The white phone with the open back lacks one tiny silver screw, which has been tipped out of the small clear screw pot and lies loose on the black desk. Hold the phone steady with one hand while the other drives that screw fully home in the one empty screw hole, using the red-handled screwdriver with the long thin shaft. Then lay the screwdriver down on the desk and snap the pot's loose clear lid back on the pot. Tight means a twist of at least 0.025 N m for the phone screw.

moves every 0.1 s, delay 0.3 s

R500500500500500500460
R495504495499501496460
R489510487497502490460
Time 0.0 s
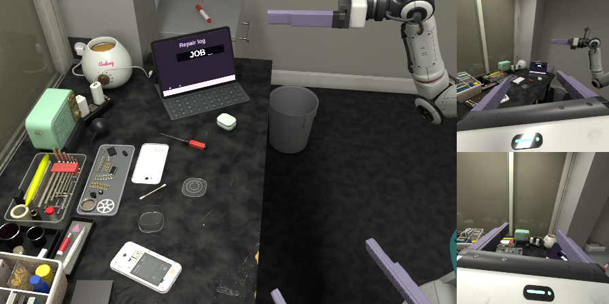C545 R520595456402508517518503598128e623654453 L531622324462507592589473538128e601630202

R485514483496503486500
R483516482496503484460
R483517482496503484460
R484519484496504485460e481452518
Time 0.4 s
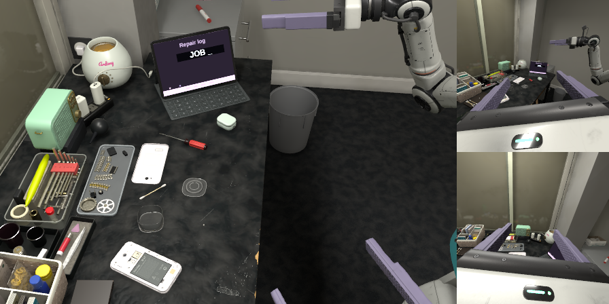C545 R517598452404518519520503598103e620649457 L531622324462507592589473538128e601630202

R485523488495504485463e472470506
R484525488495503485500
R483528487496502485500
R480536489496503484500
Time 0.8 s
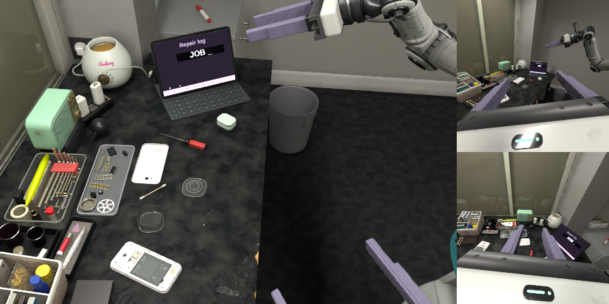C545 R510606445412542524528503596040e613627467 L531622324462507592589473538128e601630202

R477545492496503484500
R478550498496502487500
R481551505497502490500
R483551511498502493500
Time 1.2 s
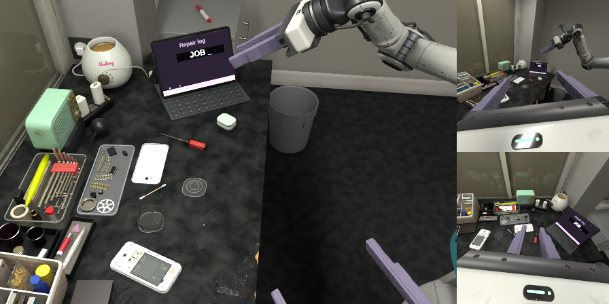C545 R501620440427563524533502594035e596625463 L531622324462507592589473538128e601630202

R484551514499501496500
R486550517499500498500
R487549518499500498500
R487549518500501498500
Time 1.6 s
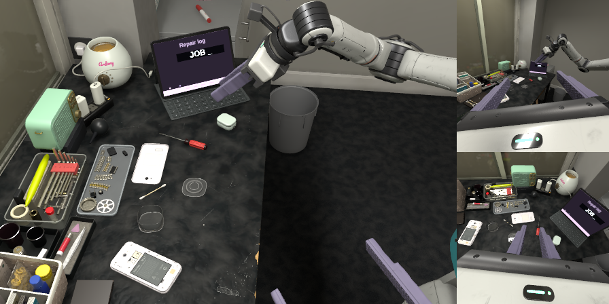C545 R493643443438574524537501593035e590631459 L531622324462507592589473538128e601630202

R486549517500501498500
R487547517
R488542516499500499500
R491532512
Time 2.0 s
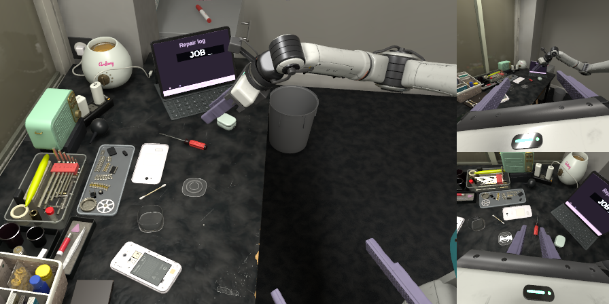C545 R486666451441577524538500593035e594637458 L531622324462507592589473538128e601630202

R494521507500500499500
R498510504
hold
R500500500
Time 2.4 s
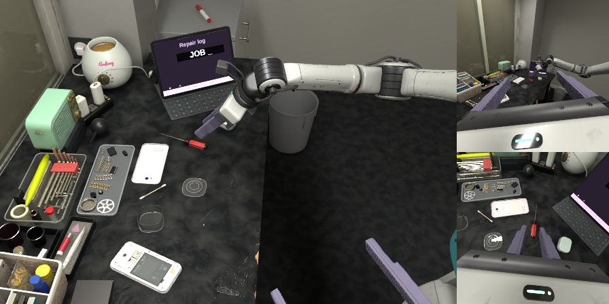C545 R482683457443579523538500593035e593641455 L531622324462507592589473538128e601630202

hold
R499501500
R496508502
R492516504
R490521505
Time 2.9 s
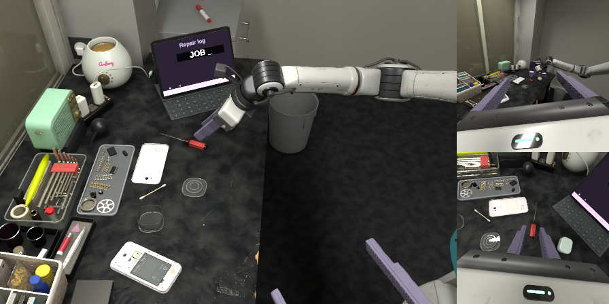C545 R481684457443579523538500593035e593642454 L531622324462507592589473538128e601630202

R489521505
R490518504
R493514504
R497508502
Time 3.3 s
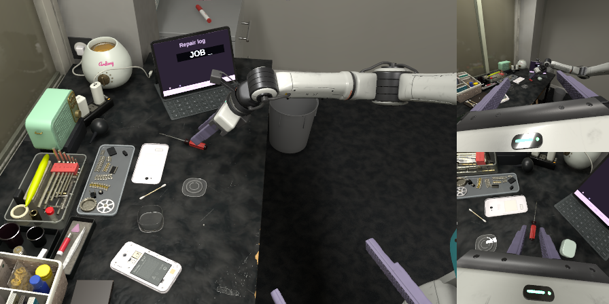C545 R478691459443579523538500593035e591644452 L531622324462507592589473538128e601630202

hold
hold
R500500500500500500465
hold
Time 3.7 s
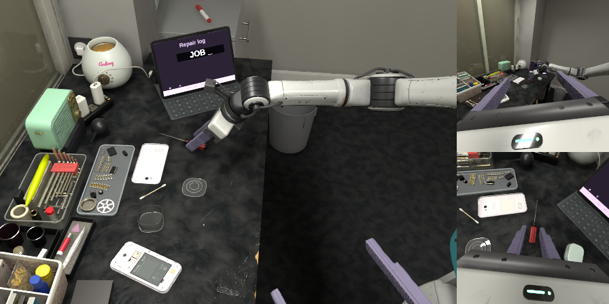C545 R475697460443579523538500593035e588645449 L531622324462507592589473538128e601630202

hold
hold
hold
hold
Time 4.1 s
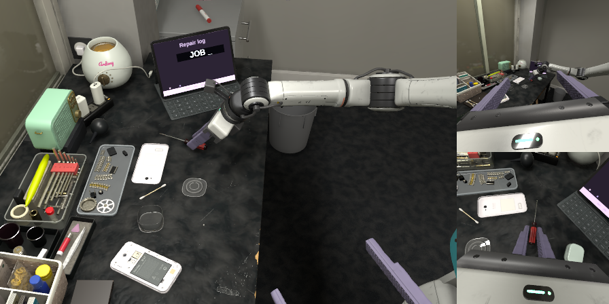C545 R475697460443579523538500593017e588645449 L531622324462507592589473538128e601630202

R500490499 L494505509496502506460e485508506
R500479498 L487511519492503511460e470516513
R501472491497497499500 L480516527488504516460e460526523
R504468478494493499500 L476521535483506521460e453533535
R506469465491489498500 L472524541480507525460
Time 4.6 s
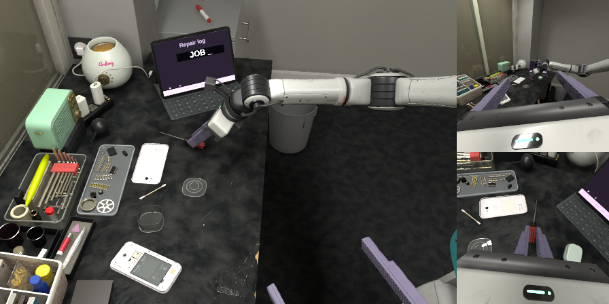C545 R475694460443579523538500593016e588645450 L529624327464509593591481537128e598632204

R509476454488486497500 L470526543480508526460
R510481447486484497500 L469527544479508526460
R510481444485483497500 L468527544479507527464
R511481443485483496500 L468526543479507527500
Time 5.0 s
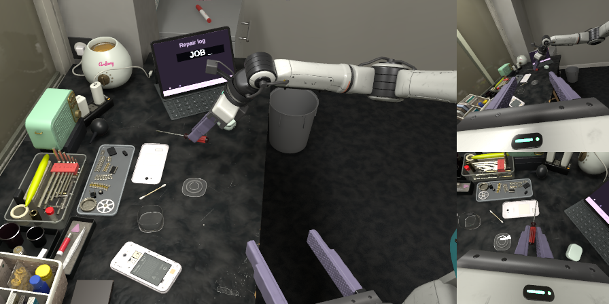C545 R477681448443582508526509596016e589641453 L518633343468521592594521528081e578644218

R512481443485483496500e490503492 L468526542479507527500
R512481445486483497500 L467526542480507527500
R511482449487484497500 L467526543480508526500
R509484458489487498500 L467525542480507526500
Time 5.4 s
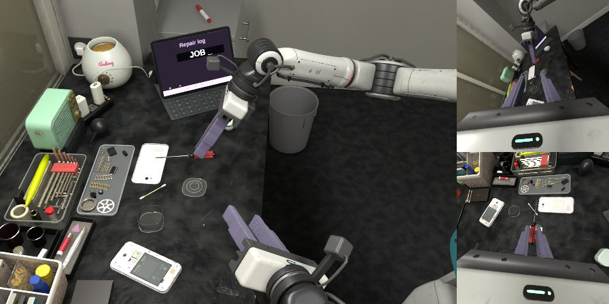C545 R483672424449583476503529596016e588640453 L503645363467537587578562504034e558647238

R507489470491490498500 L468524540480507526500
R504493483494494499500 L473520534483506522500
R501497493 L480514524488504516500
L489509514493502510500
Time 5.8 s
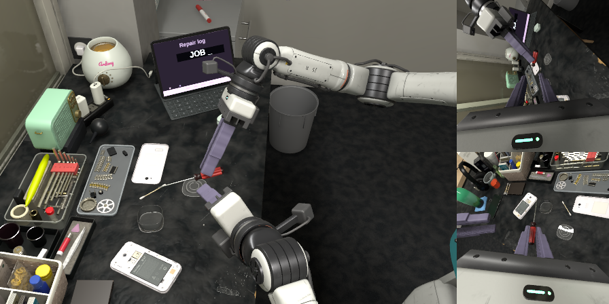C545 R487665403460578452484546588016e583641449 L489656382460548578547584473034e546642259

L495504505
hold
L500500500
hold
